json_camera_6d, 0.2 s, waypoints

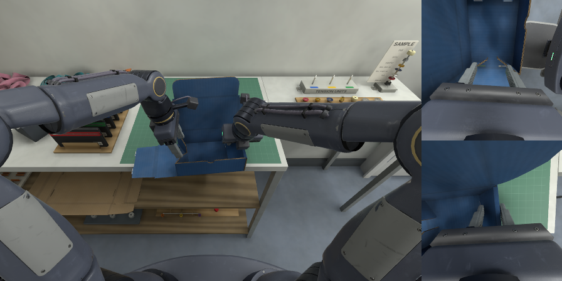R 84 3 674, -5 25 97, 100 -4 6, 36. L -98 13 628, 22 61 76, 2 77 -63, 66. Base. Head 0 49. Camera 1378, 0 -66 -75
{"right": {"position": [0.084, 0.003, 0.674], "rotation": [-0.055, -0.967, 0.248, 0.997, -0.040, 0.063], "gripper": 0.036}, "left": {"position": [-0.098, 0.013, 0.628], "rotation": [0.975, -0.155, -0.156, 0.022, 0.774, -0.633], "gripper": 0.066}, "base": [0.000, 0.000, 0.000], "head": [-0.002, 0.854]}

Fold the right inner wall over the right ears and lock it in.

{"right": {"position": [0.085, 0.007, 0.695], "rotation": [-0.064, -0.991, 0.121, 0.997, -0.059, 0.044], "gripper": 0.026}, "left": {"position": [-0.098, 0.020, 0.635], "rotation": [0.977, -0.150, -0.153, 0.016, 0.766, -0.643], "gripper": 0.066}, "base": [0.000, 0.000, 0.000], "head": [-0.002, 0.854]}
